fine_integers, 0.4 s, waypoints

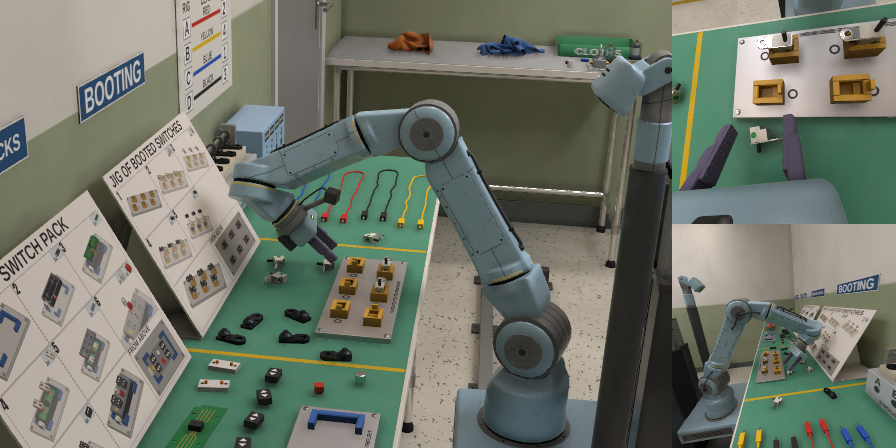R 433 -69 44, -71 -11 -70, -15 99 0, 56. Base. Camera 195 1543 730, 13 -92 -36, -99 -15 2
43297,-6926,4445,1806,-23356,792,5586,0,0,0

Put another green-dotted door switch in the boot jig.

44741,-7113,3445,1851,-23395,805,5586,8,-67,0
